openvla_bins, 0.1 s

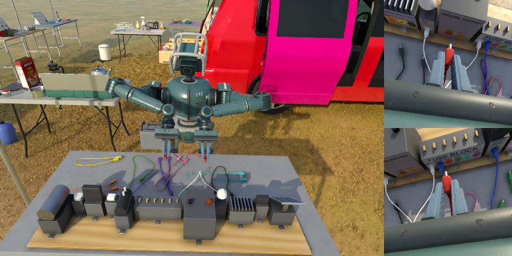R -121 122 1085, -4 98 -18, -100 -3 2, 12. L 63 132 1086, -2 98 -17, -100 -2 0, 12. Base. Camera 894, 2 -85 -52

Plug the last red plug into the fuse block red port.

127 146 128 128 128 128 0 127 145 128 128 128 128 0 128 128 128
